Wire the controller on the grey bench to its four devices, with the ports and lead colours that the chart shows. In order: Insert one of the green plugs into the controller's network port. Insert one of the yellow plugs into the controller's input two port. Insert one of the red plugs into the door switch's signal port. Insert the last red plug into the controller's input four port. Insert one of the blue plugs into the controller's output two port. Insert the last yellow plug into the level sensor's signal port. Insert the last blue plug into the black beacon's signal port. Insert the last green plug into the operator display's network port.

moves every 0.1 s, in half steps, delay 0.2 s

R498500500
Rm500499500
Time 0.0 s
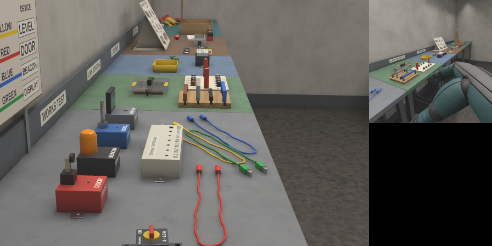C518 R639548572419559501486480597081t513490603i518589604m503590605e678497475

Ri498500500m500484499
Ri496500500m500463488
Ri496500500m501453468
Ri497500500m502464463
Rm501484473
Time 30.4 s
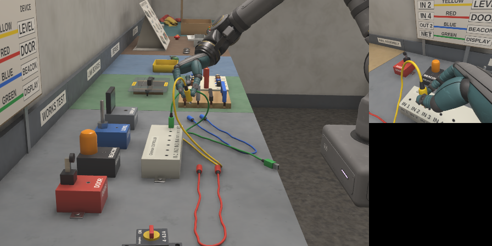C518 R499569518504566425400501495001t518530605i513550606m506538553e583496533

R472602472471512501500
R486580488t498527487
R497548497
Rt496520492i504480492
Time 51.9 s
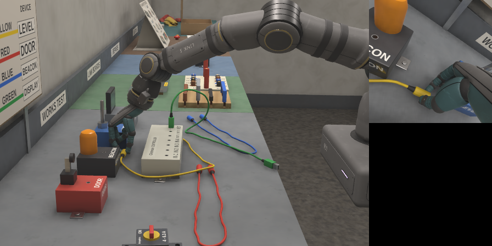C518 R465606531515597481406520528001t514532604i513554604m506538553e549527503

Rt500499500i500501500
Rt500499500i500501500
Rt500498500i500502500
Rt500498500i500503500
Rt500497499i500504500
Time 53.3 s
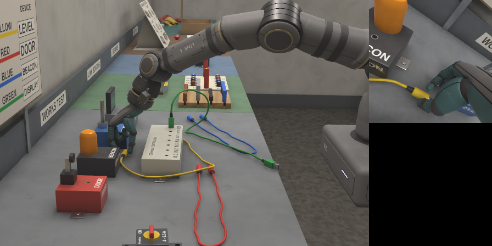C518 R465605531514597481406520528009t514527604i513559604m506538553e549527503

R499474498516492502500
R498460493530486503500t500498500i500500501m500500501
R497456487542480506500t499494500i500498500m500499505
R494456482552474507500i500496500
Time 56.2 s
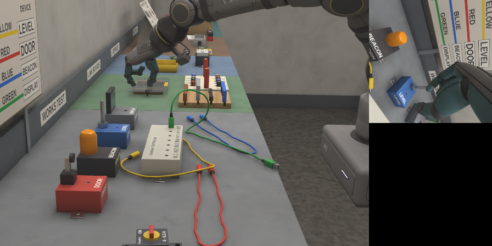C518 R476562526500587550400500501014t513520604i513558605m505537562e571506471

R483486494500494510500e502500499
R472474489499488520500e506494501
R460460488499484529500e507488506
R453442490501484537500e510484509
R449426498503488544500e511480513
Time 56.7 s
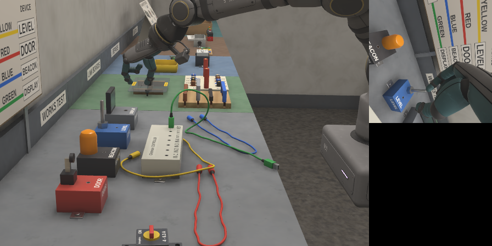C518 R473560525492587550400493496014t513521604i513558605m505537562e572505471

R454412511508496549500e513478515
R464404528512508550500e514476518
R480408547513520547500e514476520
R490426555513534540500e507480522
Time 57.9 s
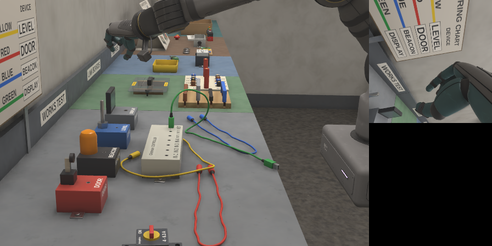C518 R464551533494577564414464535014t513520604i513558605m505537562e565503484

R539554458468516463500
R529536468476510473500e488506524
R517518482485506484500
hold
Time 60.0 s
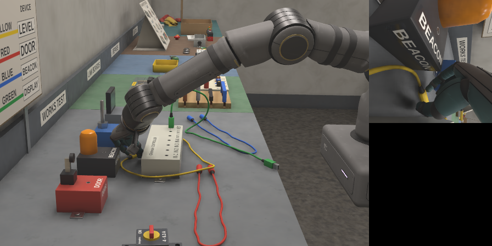C518 R470606526530582548415500553012t513522604i513557605m505537563e550530487

R501502502500506500500t500503500i500498500
R503502505500512500500t500505500i500496500
hold
Rt500504500i500495500
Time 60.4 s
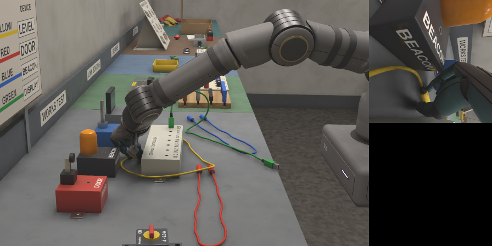C518 R471606526531582548417500555010t512524604i513556605m505537563e549531487

Rt501504500i501495500
Ri501495500
Rt501504500i501494500
Rt500501500i500497499
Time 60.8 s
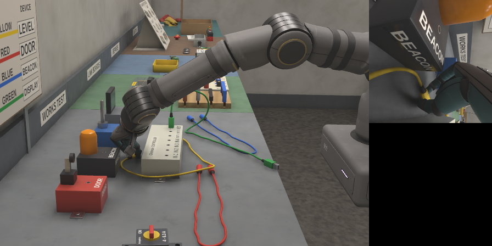C518 R471606526532582547418499557004t512528604i513553606m505537563e549532488

Rt501509497i502488496m500500498
Rt502518492i504480491m500500497
Rt503524489i505475488
Rm500500497
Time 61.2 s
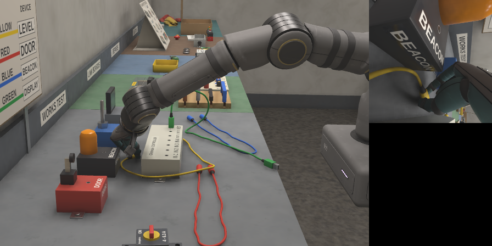C518 R471606526532582547418499557001t513529604i514550606m505537561e549532488

Rm500500497
hold
Rt504523490m500500497
hold
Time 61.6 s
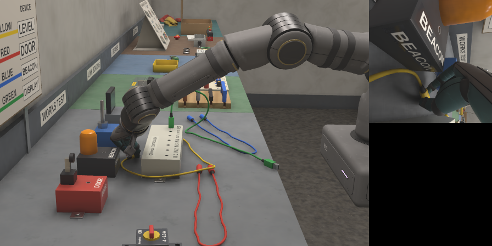C518 R471606526532582547418499557001t512530604i513550605m505537557e549532488

R501488502
R501466502m500500498
R501434502488498505500t504520492i504479491m500500498
R503404505473490516500t503513496i502486495m500500498
R505390505456482526500t503510497i502489496m500501498
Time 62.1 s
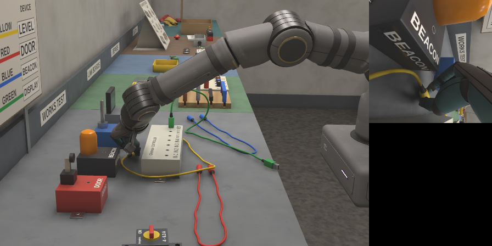C518 R471602526532583546418500557001t512530604i513550605m505537555e550529488

R509386506445478532500t502513495i502486495
R513392505438476532500t502516494i503484494
R516396502437476530500t502519493i503482493
R521400499437474530500t502521491i504480491
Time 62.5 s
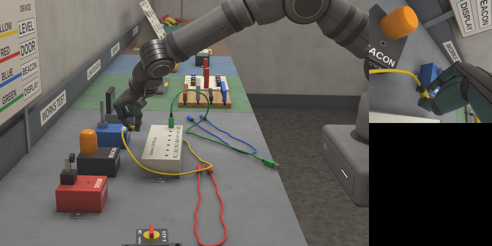C518 R471585526514596523412501548002t513529604i513550605m505538553e560506496

R527406492436474527500t502523490i504478490
R537418482434474525500t503524489i505477488
R550436473433476521500
R561464464434476519500
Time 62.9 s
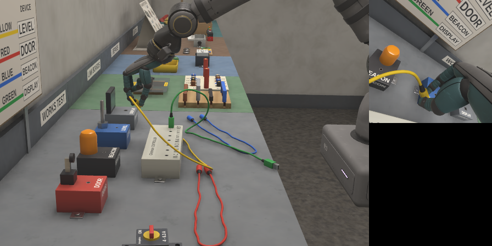C518 R475570523497599488406501534002t513530604i513550605m505538553e574493513

R568494459432474516500
R566528459431474514500
R556556466429474513500
R539576475429476511500e514616660
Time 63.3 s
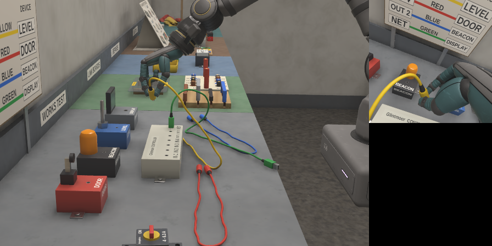C518 R486567516492587452402502520001t513530604i513550605m505538553e585492529

R524592485430476509500
R514592493443480506500
R507584498t503521491i504480491
R503560497t502518493i503482493
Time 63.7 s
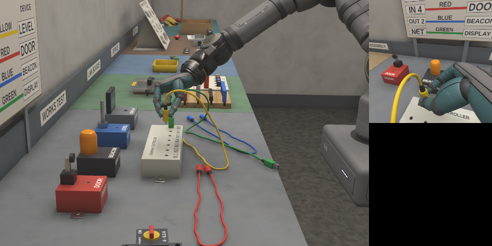C518 R491580511496562422400501506001t513530604i513550605m505538553e586513553

Rt502520491i504480491
R500512500t502518492i504481492
Rt501511496i502488496
Rt501510497i502489496
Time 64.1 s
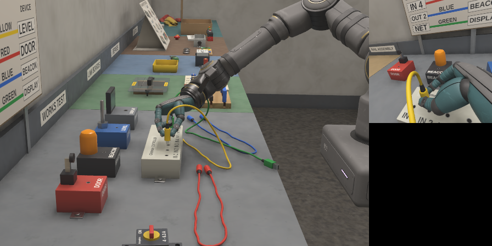C518 R492588511498557418400501503002t513530604i513550605m505538553e585521557

R500500500
R500502500
R502508500497500503500
R502516500497500505500
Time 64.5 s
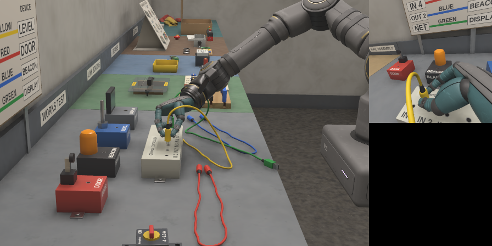C518 R492588511498557418400501503003t513529604i513550605m505538553e585521557

R502520500
R500518500
R500516500
R500512500
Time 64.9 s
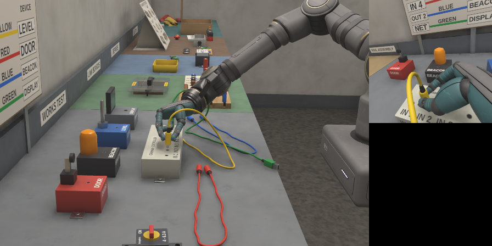C518 R492591511496556417400498503003t513529604i513550605m505538553e585525559

R500508500
Rt501513495i502489496
Rt501516494i502486495
R500504500t501518493i503484494
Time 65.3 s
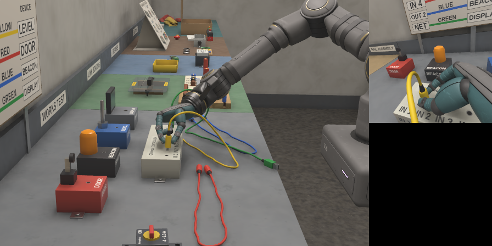C518 R492592511496556417400498503002t514529604i513550605m505538553e585526559

Rt501519492i503481492
Rt501521491i504478490
R498502500t501523489i501476488
R496504499t502523490
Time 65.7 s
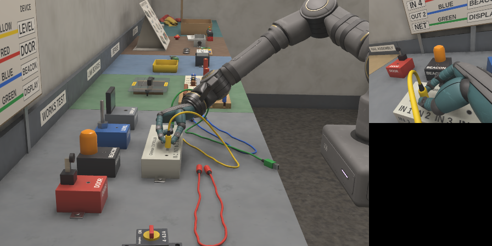C518 R492592511496556417400498503001t514530604i518550606m505538553e585526559

hold
R498510500500500502500
hold
hold
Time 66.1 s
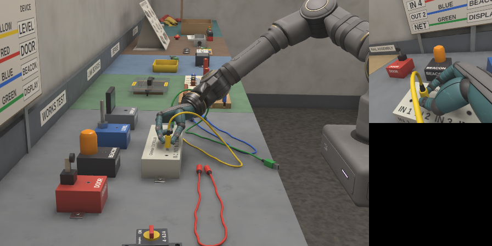C518 R492592511496556417400498503001t514530604i514550605m505538553e585526559

hold
hold
hold
hold
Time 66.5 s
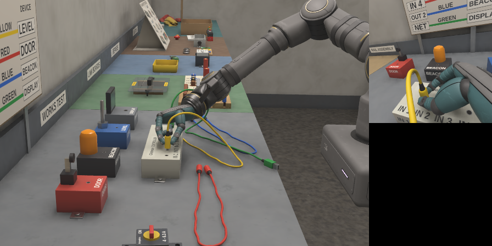C518 R492592511496556417400497503001t515530604i514550605m505538553e585527560

R500510498501500502500t502527486i505473486
R500512498503500505500t502530484i505470483
R500516498502500507500t502531484i506470483
R500518500500500508500t502530484i506469482
R500518498500500508500
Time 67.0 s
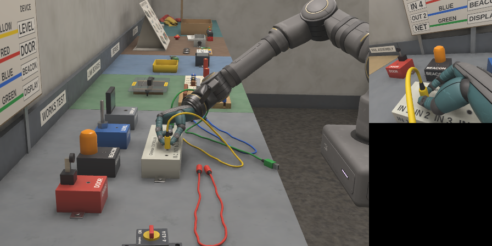C518 R492593511494556417400494503001t515530604i514550605m505538553e586528560

R500520500500500506500
R502520499501500504500
R502520499501500504500
R503518497
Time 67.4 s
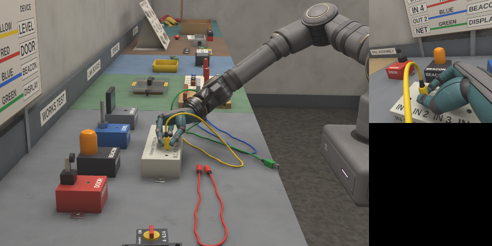C518 R492594511492555417401490503000t519532603i514550605m505538553e587532562

hold
R501514496502500500500
hold
hold
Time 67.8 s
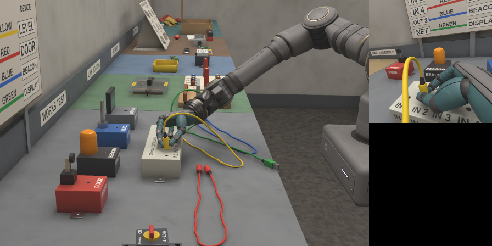C518 R492595511490555417401487503000t521533602i513551605m505538553e588534563

hold
R500510498
R501506496
R501500496
R501498496
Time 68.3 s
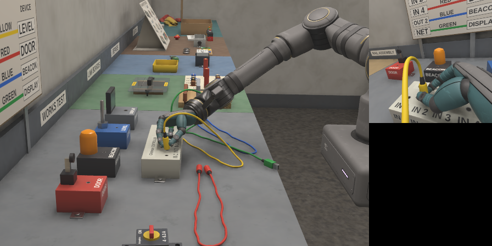C518 R492594511490555417401487503000t521533602i513551605m505538553e588534563

R500498498
hold
R500500498
hold
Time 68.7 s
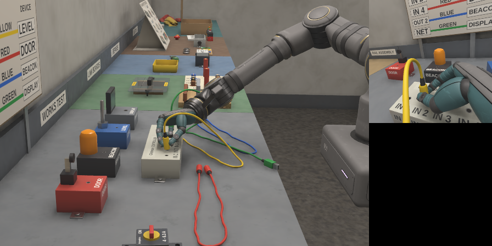C518 R492594511490556418401488503000t520533603i513551606m505538553e588533563

hold
R505502497500500506500
R509502498501500513500t499527485i507467481
R508506500500500516500
R506510500500500518500
R504514499500500516500
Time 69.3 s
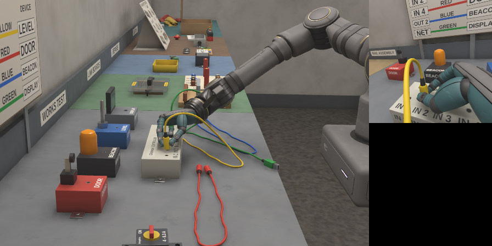C518 R492594511488556418401483503000t520533603i513552606m505538553e590536564

R504518499501500515500
hold
R502514499501500504500
Rt496522488
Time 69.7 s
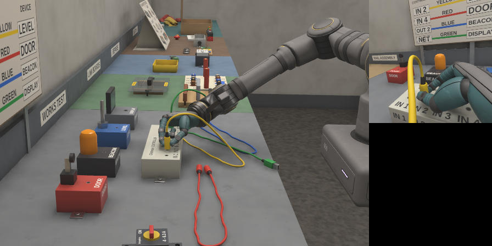C518 R493595511482554418404474503000t522535602i513553606m505538553e593542566

hold
R503510497
hold
R505512497501500502500
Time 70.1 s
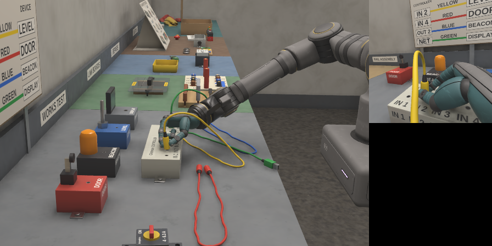C518 R493595511481554418404472503000t523537601i513553606m505538553e593543566

R507514496500500506500
R509516496501500513500t494520489
R509516496501500515500t495521487
R507516496
R505514495500498506500
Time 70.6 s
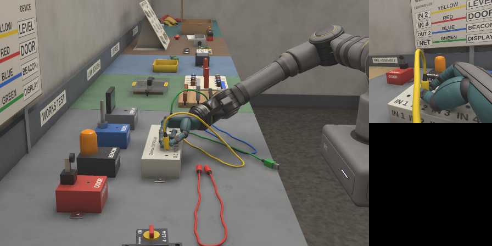C518 R493595511478553418406467504000t523539600i512555606m505538553e596548567

Rt494518490
hold
hold
R503504497
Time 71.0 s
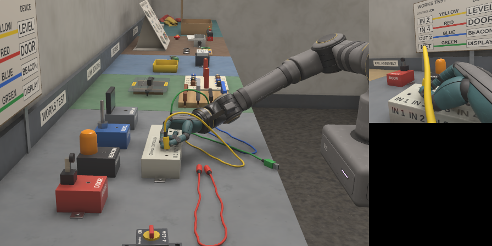C518 R493596511476552418407462503000t524542599i512556606m505538553e597550567

R503498497
R503492495
R503488495
R503488495500500498500
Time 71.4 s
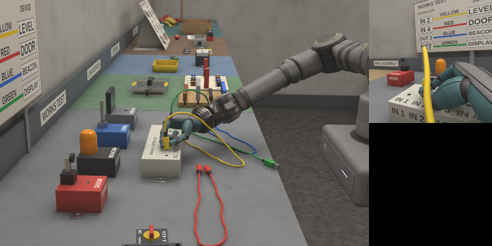C518 R493596511476552418407463503000t523541600i512556606m505538553e597550567

hold
hold
Rt497521488
hold
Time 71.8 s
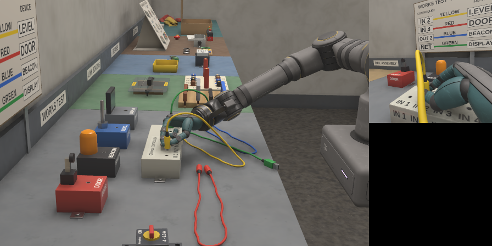C518 R493594511476553418407463503000t521539601i512555606m505538553e597548567

hold
R502492499t497519489i507465483
R502486499t497518490i507467484
R500480498t496517491i506468485
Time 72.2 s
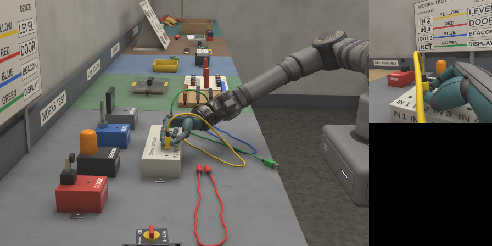C518 R493594511477553418407463503000t521538601i512555606m505538553e597548567

R500480500t495514493i506472488
R498480500t492507497i503481493m500500499
R500482500t491502499i502486495
R500486500t491505499i502487496
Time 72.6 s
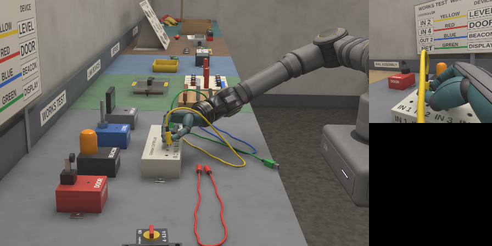C518 R494591511477552418407463503000t524537601i512553606m505538552e597546567

Rt494507497
Rt497510496i502488496m500500501
hold
hold
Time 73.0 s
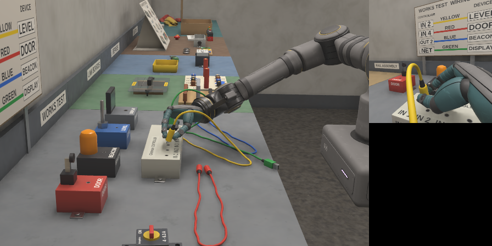C518 R494589511477552418407463503001t518532603i513553606m505538552e598545567

hold
R498502501500500494500t500510496i502489497
R496504501499500487500
R493508502499500477500
R493508502498500473500
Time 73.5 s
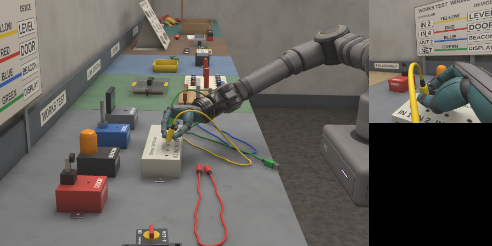C518 R494590511478553418406465503000t519533603i513553606m505538553e597543567

R496506501498500475500
R496504501499500481500
hold
hold
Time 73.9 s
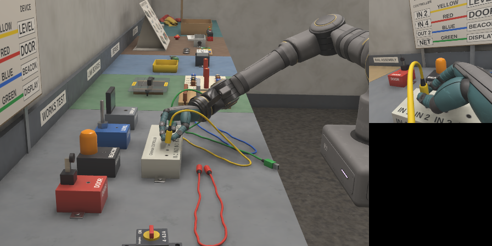C518 R493591511485554417402478503000t520533603i513554606m505538553e592536565

R500500500500500498500
hold
hold
hold
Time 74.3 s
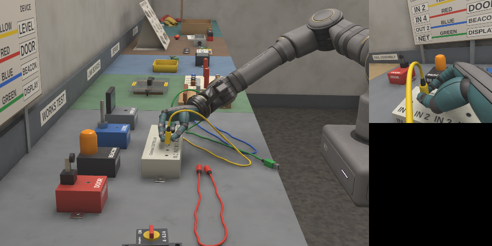C518 R493591511487555417402481503000t520533603i513554606m505538553e591535564

hold
hold
R500500498
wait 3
R498502501499500504500
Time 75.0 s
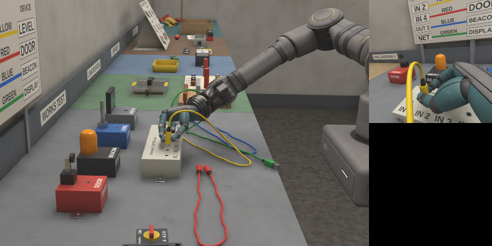C518 R493591511487555417402482503000t520533603i513554606m505538553e591535564

R496504501500500508500
R496508501
R498510500
R500512500500500502500
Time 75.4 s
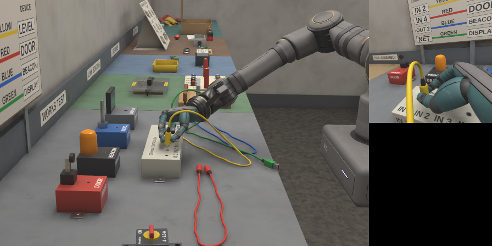C518 R493592511485554417402478503000t520533603i513554606m505538553e592537565

R500512500
hold
hold
Rt499512495i502486496
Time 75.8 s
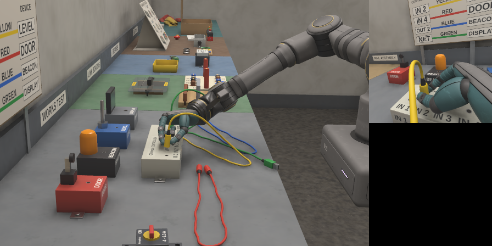C518 R493593511485554417403477503000t520534602i513554606m505538553e592539565

Rt500515494i502484495
Rt500517492i503481493
Rt500518492i504478492
Rt498514493i503480493
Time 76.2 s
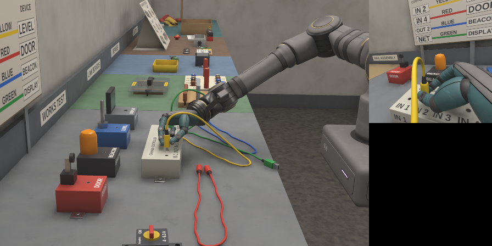C518 R493594511485554417403477503000t522536601i512554606m505538553e592539565

Rt495505498i502487496
hold
Rt493504499
hold
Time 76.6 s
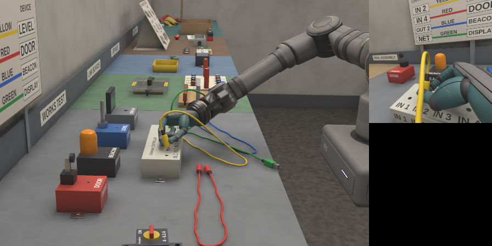C518 R493594511485554417403478503000t524537601i513554606m505538553e592539565

hold
hold
R505504497500500510500
R507504496501500521500
